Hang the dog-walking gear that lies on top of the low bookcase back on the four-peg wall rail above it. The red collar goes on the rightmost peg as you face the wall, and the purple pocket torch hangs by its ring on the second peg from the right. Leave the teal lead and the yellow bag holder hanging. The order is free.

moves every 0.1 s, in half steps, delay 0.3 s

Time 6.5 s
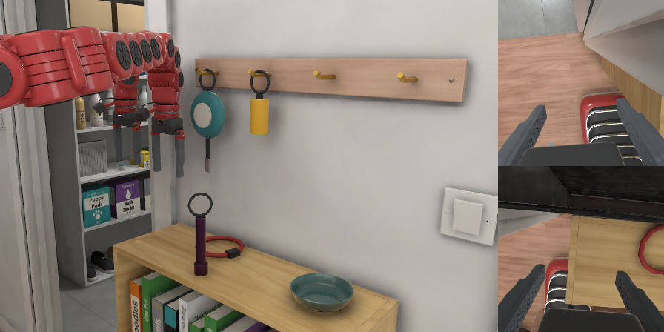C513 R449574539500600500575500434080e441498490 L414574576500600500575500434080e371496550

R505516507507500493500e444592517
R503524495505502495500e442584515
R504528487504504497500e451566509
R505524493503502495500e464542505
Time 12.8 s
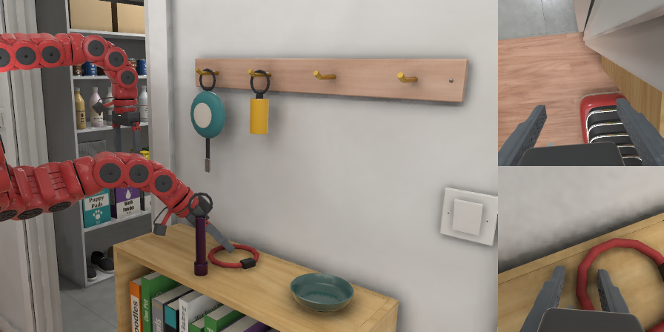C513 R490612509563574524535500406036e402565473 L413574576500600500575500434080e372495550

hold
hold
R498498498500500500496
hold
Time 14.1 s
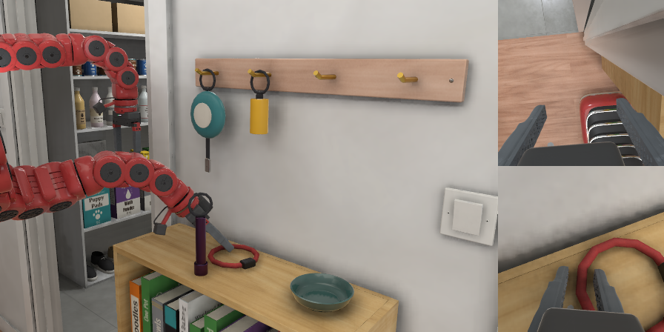C513 R490612509562575523535500406028e402565473 L413574576500600500575500434080e372495550

hold
R500498498500500500496
hold
R500498498500500500496
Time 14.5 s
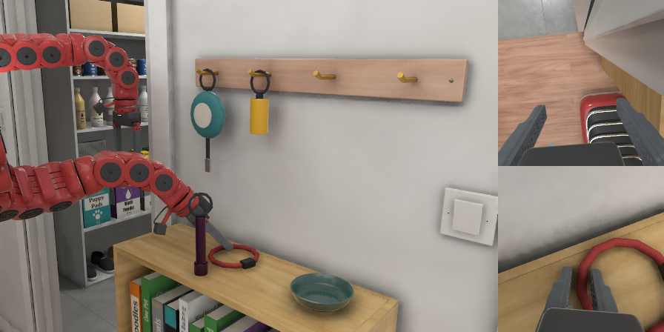C513 R490612509562575523535500406020e402565473 L413574576500600500575500434080e372495550

hold
R500498498500500500497
hold
R500498498500500500497
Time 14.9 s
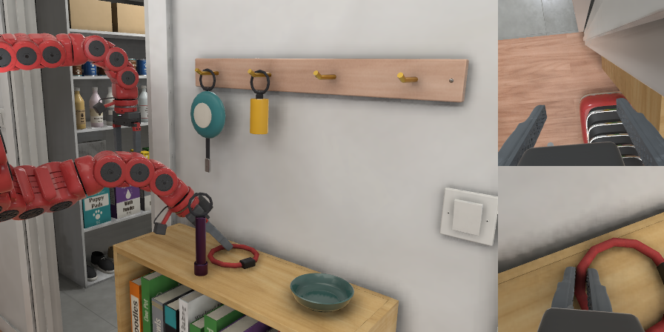C513 R490612509562575523535500406012e402565473 L413574576500600500575500434080e372495550

hold
R500498498500500500497
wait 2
R500490498502500498500
R500482498
R500462498503500495500
R500442498503500491497
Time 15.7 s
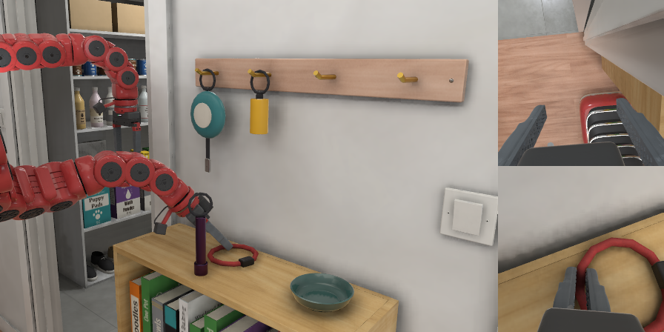C513 R490612509562575523535500406010e402565473 L413574576500600500575500434080e372495550

R503418495504502489500
R505398495504502487500
R512380488506502485500
R517374481506502483500e499454518
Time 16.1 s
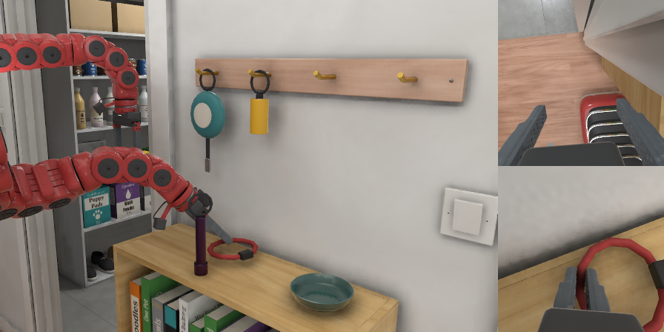C513 R490605508564572524535500406010e399562474 L414574576500600500575500434080e372495550

R530370471505502481500
R541372462507500479500
R551380450508500474500
R558390441510498472500
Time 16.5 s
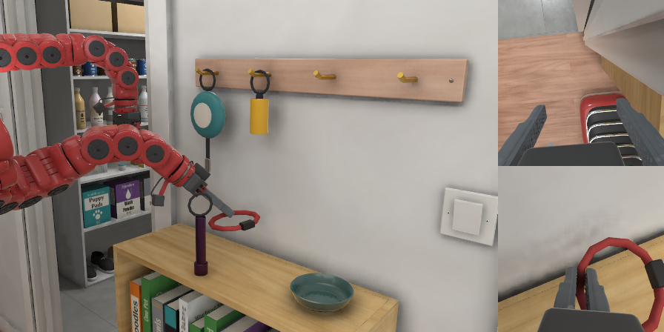C513 R492587507570567526534501406009e398557475 L413574576500600500575500434080e372495550

R567396431511496468500
R573404422511494466500
R578416415513492464500e560508457
R578426413515490463500
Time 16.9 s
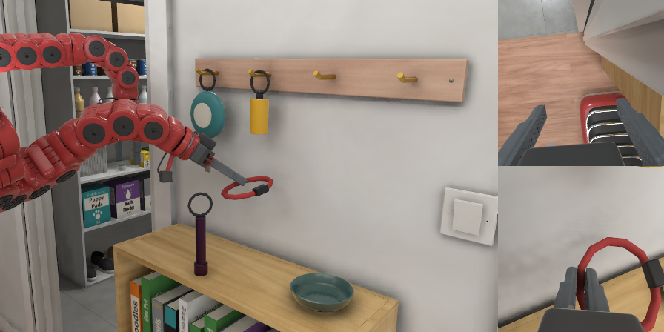C513 R501564498579553531536501407008e404551474 L413574576500600500575500434080e372495550

R576434412516490461500
R571438408518490459500
R566442411520488459500
R562444414520488459500
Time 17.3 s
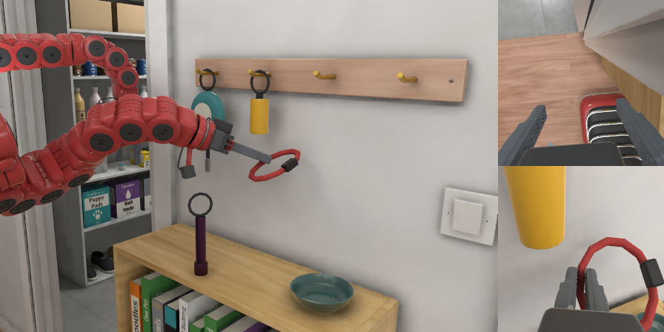C513 R515550484586532539541500409008e416553465 L414574576500600500575500434080e372495550

R555448419520486459500
R549450422522486460500
R541448425522486460500
R535444426525486462500e561526424
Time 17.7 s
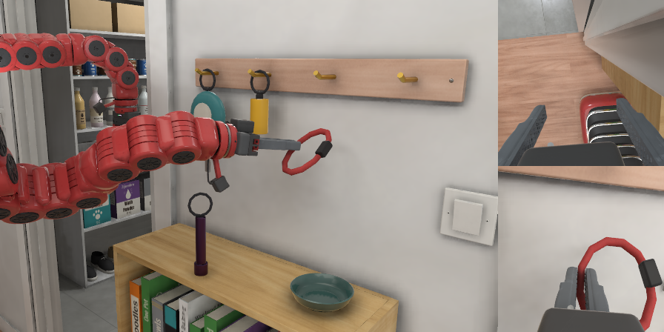C513 R526541471588509546547500412008e425559454 L414574576500600500575500434080e372495550

R532436428525486462500
R528430431525486464500
R526422431525486466497
R522418434526488470500
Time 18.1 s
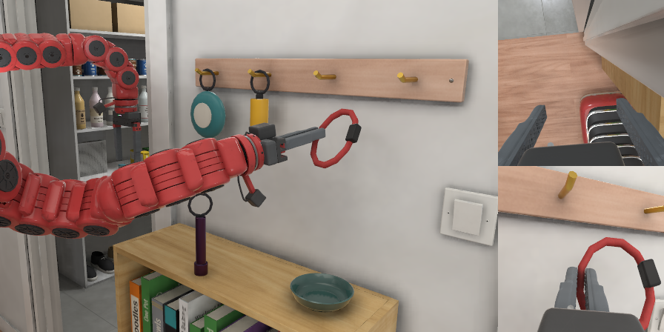C513 R535531456581477553555499416008e439566436 L414574576500600500575500434080e372496550

R519420440522490474500
R515428453517492479500
R511446466512494486500
R507462481507494491500
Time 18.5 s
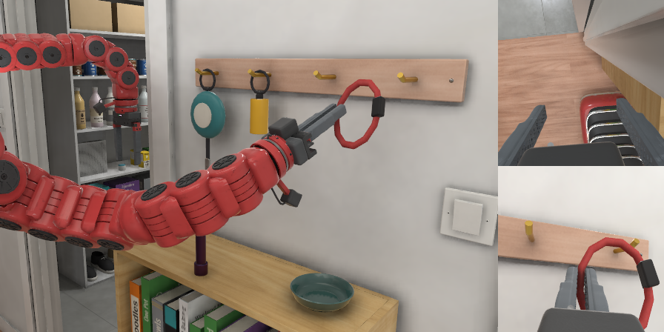C513 R540519445571455554560499420008e448566426 L414574576500600500575500434080e372496550

R503480491504496497500
hold
hold
hold
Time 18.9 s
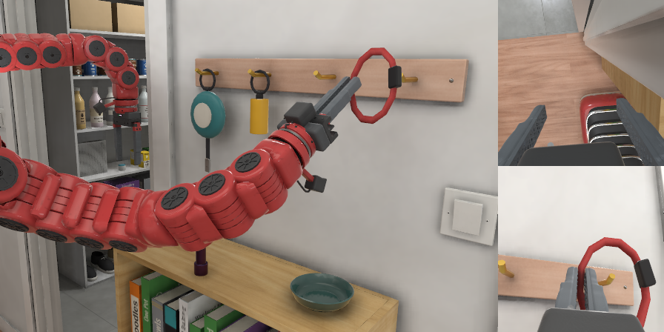C513 R543508438563443552563500423007e454562418 L414574575500600500575500434080e372496550

hold
hold
R496496503
hold
hold
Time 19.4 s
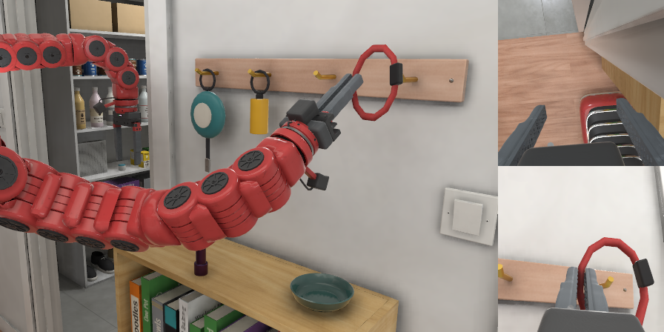C513 R543508438563442552564500423007e455562417 L414574575500600500575500434080e372496550

hold
R507496505
R520494513
R540492526500500498500
R554492538
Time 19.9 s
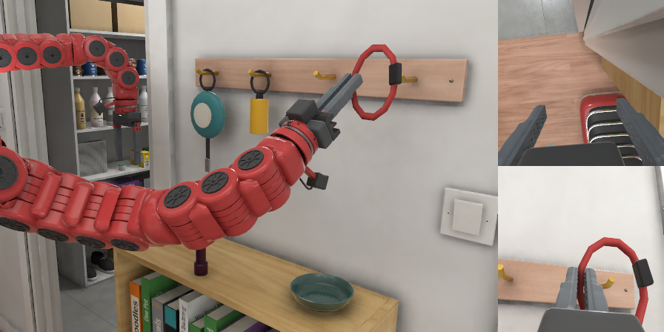C513 R543508438563442552564500423007e455562418 L414574576500600500575500434080e372496550

R560500548
R556508550
R541520544
R529530534
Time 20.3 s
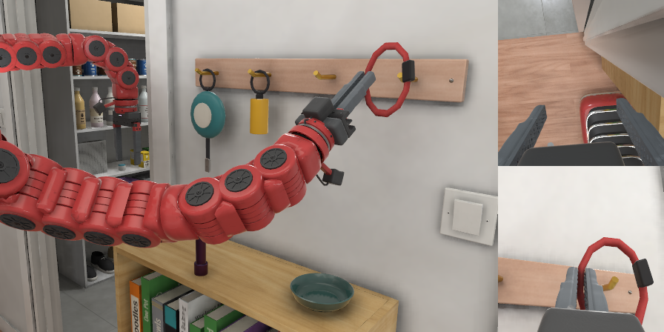C513 R552507444562441552564500423007e461558415 L414574576500600500575500434080e372496550

R517538520
R508538511
R504530501
R500520502
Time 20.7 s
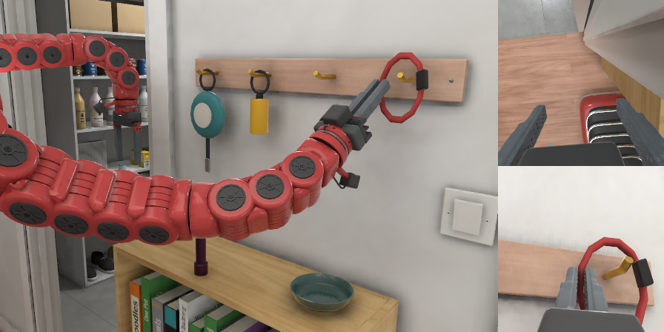C513 R559512451562441552564500423007e466557413 L414574575500600500575500434080e372496550

R498510500
hold
R496498501
hold
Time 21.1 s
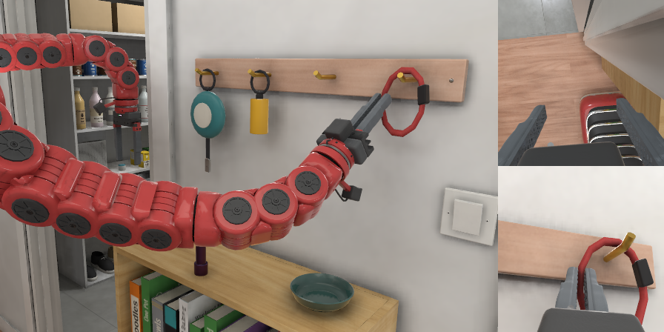C513 R560516452562442552564500423007e467558412 L414574575500600500575500434080e372496550

hold
R496498501500500500525
hold
hold
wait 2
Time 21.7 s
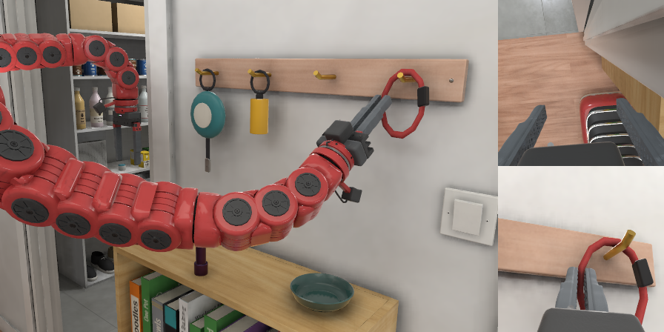C513 R560517452563442552564500423015e467559412 L414574575500600500575500434080e372496550

hold
hold
hold
hold
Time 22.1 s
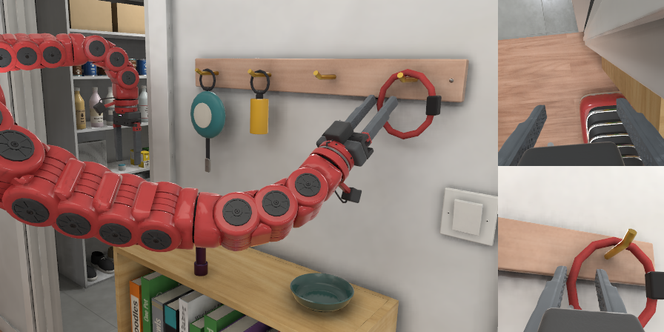C513 R560517452563442552564500423032e467559412 L414574575500600500575500434080e372496550

R493496497
hold
hold
hold
hold
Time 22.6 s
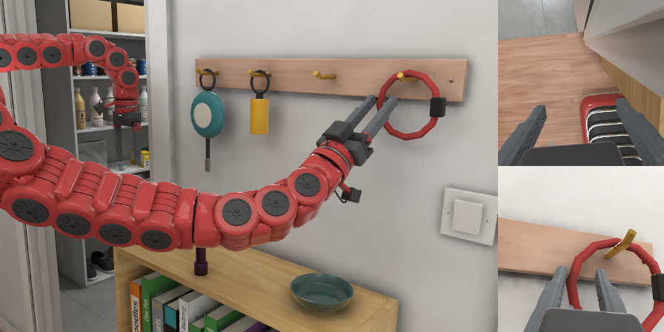C513 R560517452563442552564500423032e467559412 L414574575500600500575500434080e372496550

R491498495
R484502490500500500514
R471506480
R457510470500498500500e464522503
R440518463
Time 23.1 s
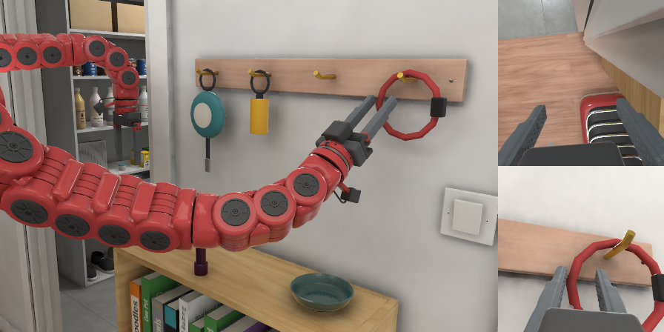C513 R559517451563442552564500423033e466560413 L414574575500600500575500434080e372496550

R423532461498494502500
R408544467496492503500
R399554477495488505500
R394566492491486507500
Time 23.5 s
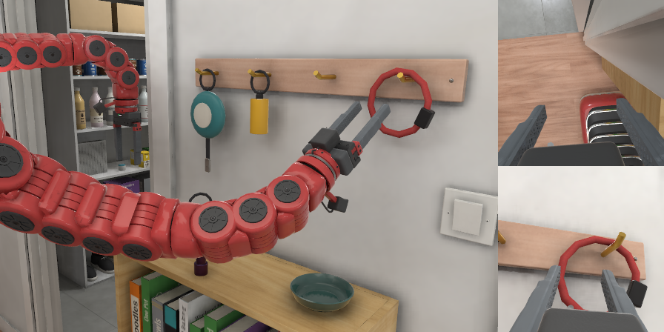C513 R552520446563443553564500423046e460563414 L414574575500600500575500434080e372495550

R393570504489484510500
R393576512486482512500
R392576522482480513500
R393580526478478515500
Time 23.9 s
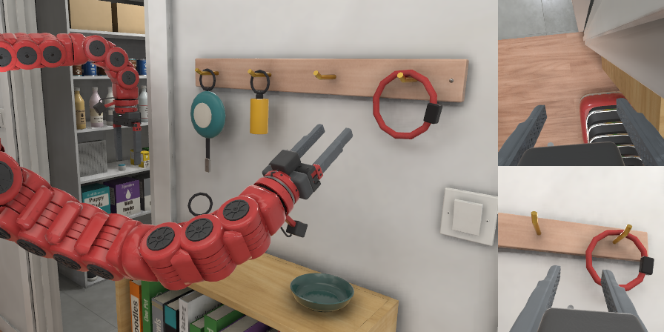C513 R535531442563450559568501427046e447573417 L414574576500600500575500434080e372495550

R391578530476478518500
R392580532474478518500e434522504
R392582532473480520500e434518502
R391582530469480521500e427520485
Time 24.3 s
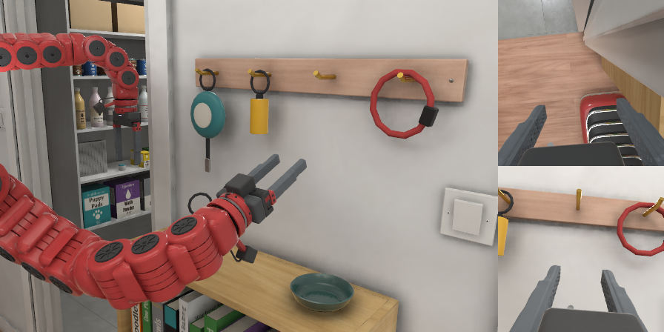C513 R514548446561466572576500435046e429582419 L414574576500600500575500434080e372495550

R391582530467480521500e420522464
R391582530466480519500e416520454
R396582534466482519500e413512448
R403580541466484519500e422504463
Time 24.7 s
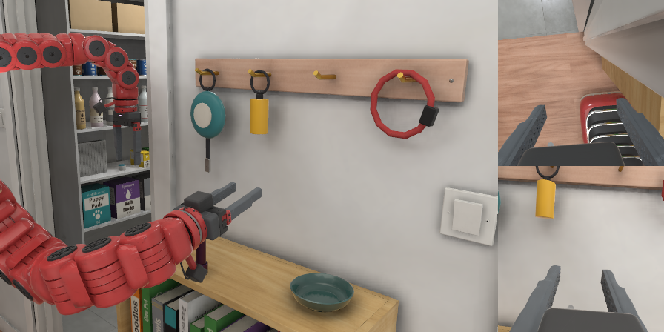C513 R495563452557489582582501443046e415586418 L414574576500600500575500434080e372495550

R414574547468484517500e435498482
R431564551474486514500e453496499
R449552548479488511500
R467536539487492508500
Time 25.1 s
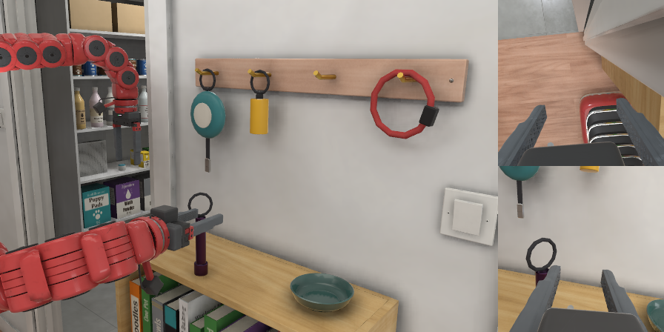C513 R480575457550510586586500449046e403587412 L414574575500600500575500434080e372495550

R482522527492496503500
R492510513
hold
hold
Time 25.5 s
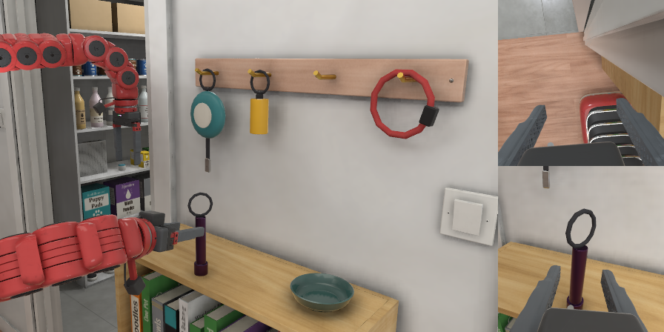C513 R471585466544524587589500455046e395586412 L414574576500600500575500434080e372496550

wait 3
R502498498
hold
R502498498
hold
hold
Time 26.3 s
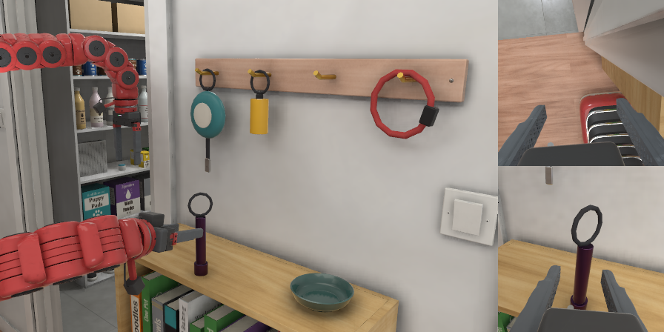C513 R471585467544524587589500455046e395586412 L414574576500600500575500434080e372496550

R503502506500498500500
R509506517
R519508534
R525510545500498500500
R526506549
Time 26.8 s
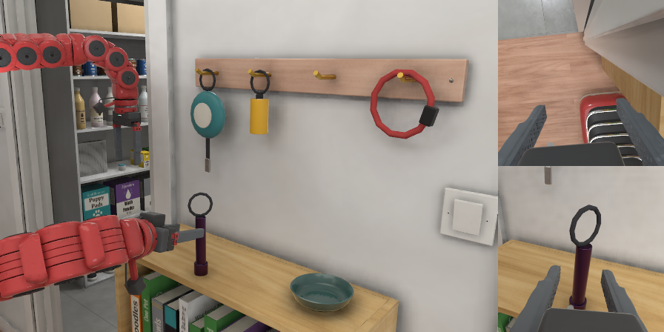C513 R472586468543524587589500455046e396587412 L414574576500600500575500434080e372496550

R521504543
R511500533
R507498519
hold
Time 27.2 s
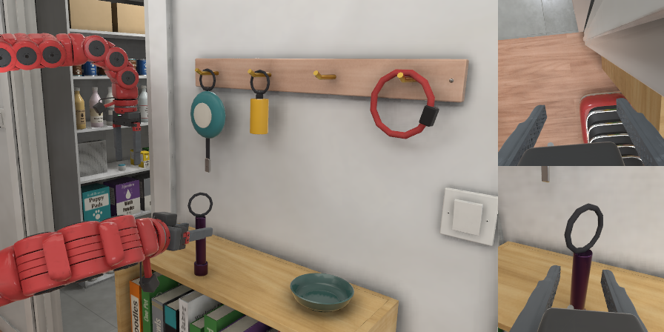C513 R476587474542524588590500457046e400587413 L414574576500600500575500434080e372496550

R500498502500500500500
hold
R498498498500500500460
R498498498500500500460
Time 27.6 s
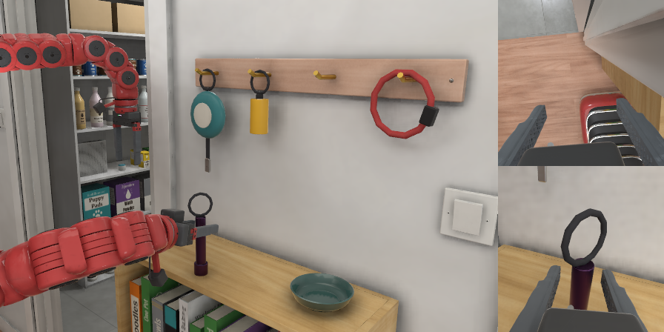C513 R478588479542524587590500457046e402587415 L414574576500600500575500434080e372496550

R498498498500500500460
R500498498500500500462
hold
hold
hold
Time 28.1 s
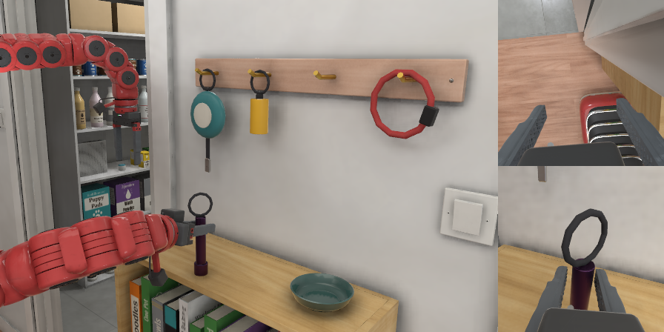C513 R478588479542524587590500457021e402587415 L414574576500600500575500434080e372496550

hold
R497492496
R499486494
R507472491502504500500
R518458487504508497500
R536444482508516497500
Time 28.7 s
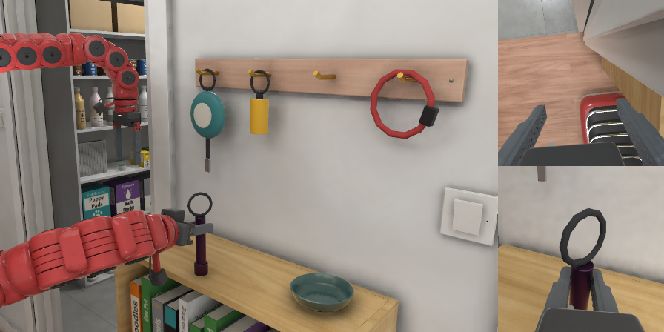C513 R478587479542524587590500457021e402587415 L414574576500600500575500434080e372496550

R556436480510522497500
R580432478510530497500
R596432478509536495500
R608434476509540493500
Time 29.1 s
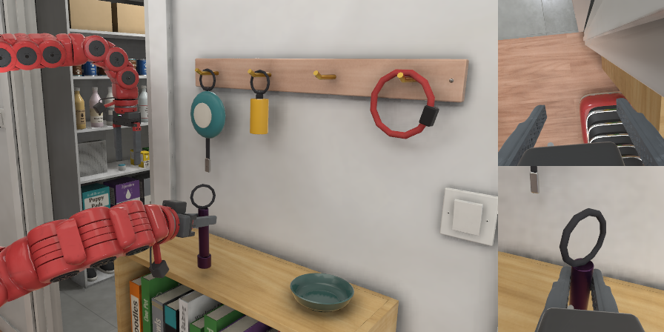C513 R482580477548522585587500451021e405585416 L414574576500600500575500434080e372496550

R611438473509542493500
R609438470507544493500
R602436466505546493500
R591432462503546495500
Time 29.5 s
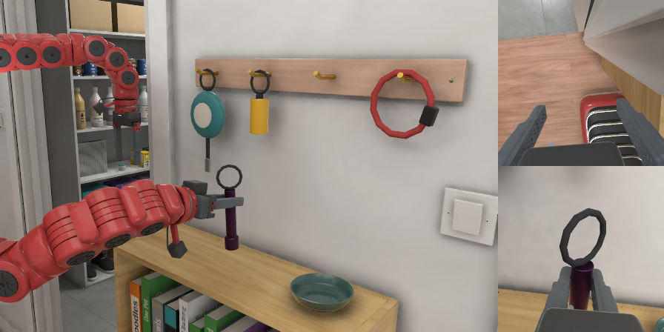C513 R497570474562517577577501437021e411583417 L414574576500600500575500434080e372496550

R583428457503546495500
R571420451502546498500
R559416449500546500500
R543406449498544502500
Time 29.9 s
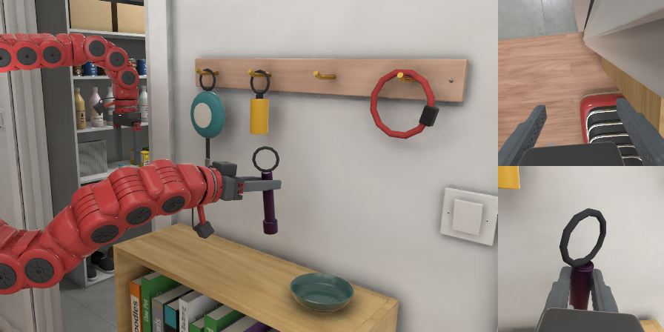C513 R516559469580512558559501419021e420579424 L414574576500600500575500434080e372496550

R531398451499542504500
R516396461497540509500
R506396473498536512500
R496406484498530514500
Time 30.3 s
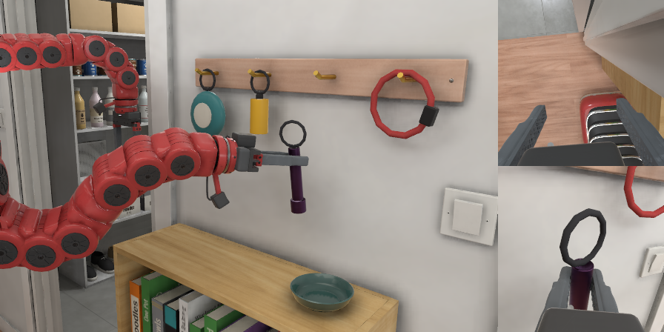C513 R527545460593512535535501406021e428571437 L414574576500600500575500434080e372496550

R491418493498522514500
R492440501498514510500
R492458503497508509500
R494480503499504504500
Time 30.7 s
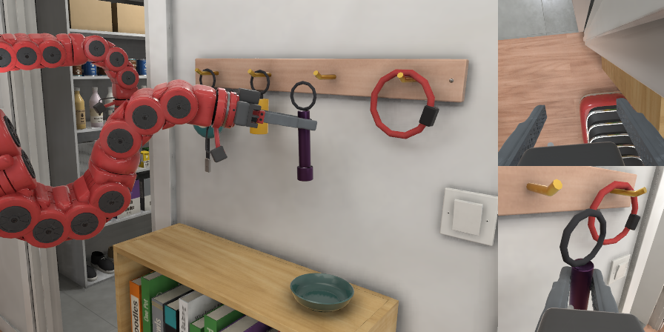C513 R529526455597519512512501401021e439553450 L414574576500600500575500434080e372496550

hold
hold
hold
hold
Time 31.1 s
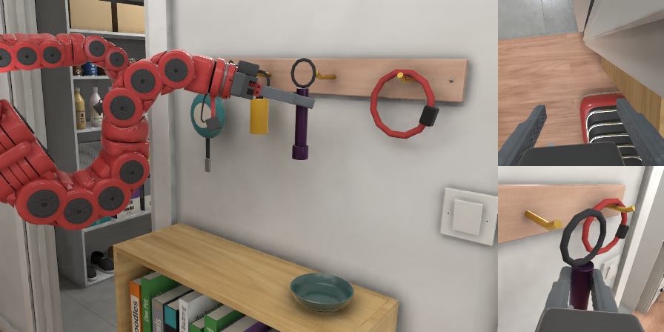C513 R528519456597524507507500400021e443548453 L414574576500600500575500434080e372496550

R505496505
R512496514
R525496529
R532498540
R537502545
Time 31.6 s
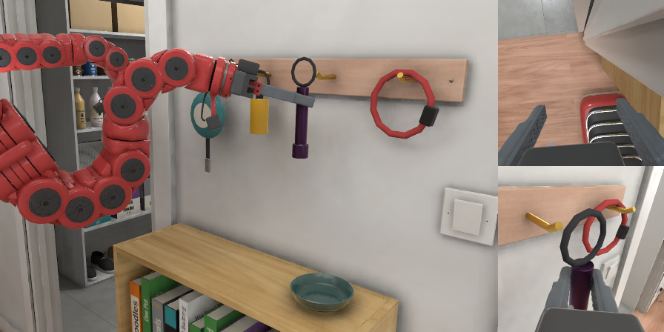C513 R530519457597524506507500400021e443547454 L414574576500600500575500434080e372496550

R537506545
R530506538
R525512531
R515516522
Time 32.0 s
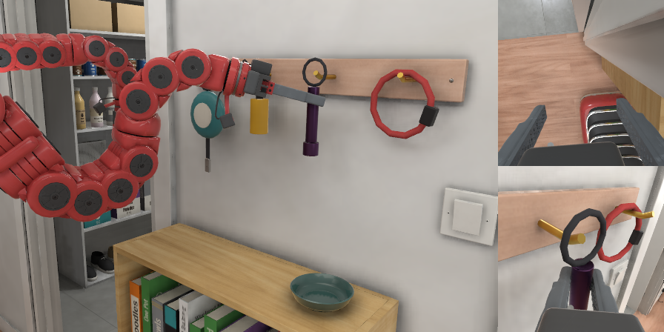C513 R535519464597524506506500400021e445546457 L414574576500600500575500434080e372496550

R510520515
R503520508
R500516502
hold
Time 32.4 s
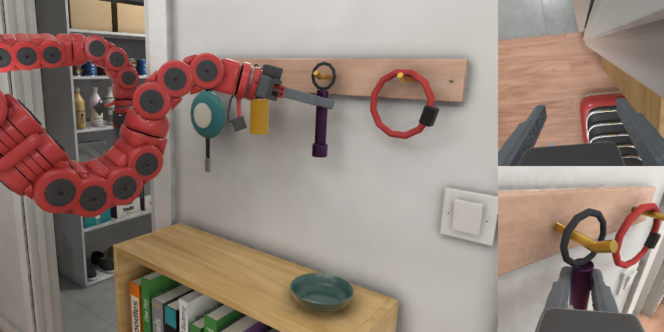C513 R540522470597524506507500400021e447547460 L414574576500600500575500434080e371496550

hold
hold
hold
hold
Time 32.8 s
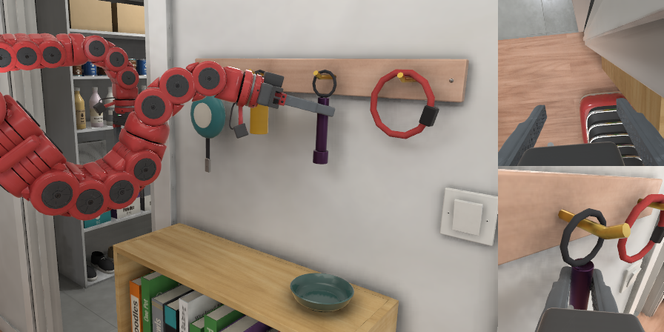C513 R541525470597524507507500400021e446548460 L414574576500600500575500434080e372496550

hold
hold
hold
R496496499500500500517
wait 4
R500498498
hold
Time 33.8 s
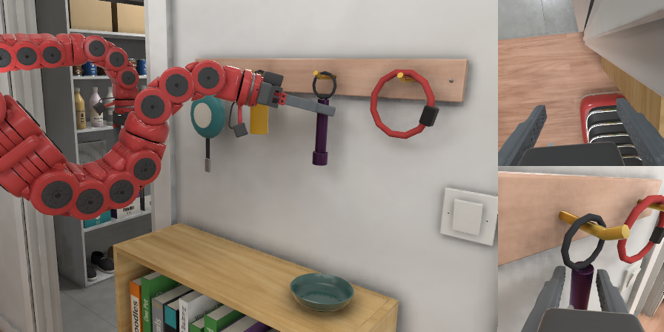C513 R540524470597524507507500400038e446548460 L414574576500600500575500434080e372496550

hold
R493498497
R486500498
R469504497
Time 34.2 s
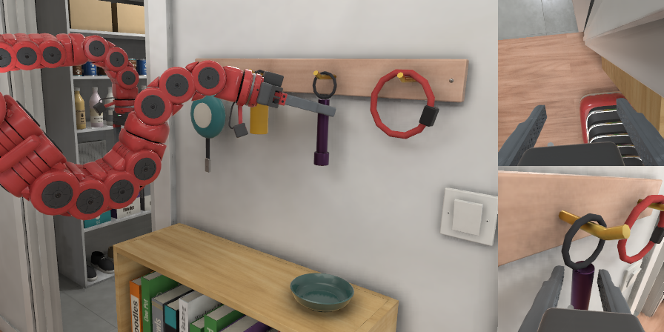C513 R541525470597524507507500400038e446548460 L414574576500600500575500434080e372496550

R450508493e463516508
R433516486
R422524477
R427526475
